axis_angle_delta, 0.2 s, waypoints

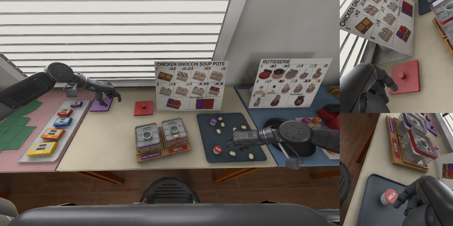R 273 -298 71, 0 0 -100, 30 95 0, 19, tips 15 23 124, 15 71 125, 6 43 74, -10 40 66, -21 39 59. L 488 289 163, 1 0 -100, -50 87 -1, 33, tips 15 -13 124, 15 -80 125, 6 -43 74, -10 -41 66, -21 -39 60. Base. Head -1 50. Camera 84 -1 586, 62 -1 -79, -1 -100 0

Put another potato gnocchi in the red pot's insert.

right position: -0.4 -2.1 -1.0; rotation: 0.00 0.01 -1.00 2.5; gripper: 2.0; thumb: 0.0 0.0 0.0; index: 0.0 0.0 0.0; middle: 0.0 0.0 0.0; ring: 0.0 0.0 -0.1; little: 0.0 0.0 0.1
left position: 0.0 0.0 0.0; gripper: 3.4; thumb: 0.0 0.0 0.0; index: 0.0 -0.1 0.0; middle: 0.0 -0.1 -0.1; ring: 0.0 0.0 0.0; little: 0.0 0.0 0.0
base: 0.0 0.0 0.0
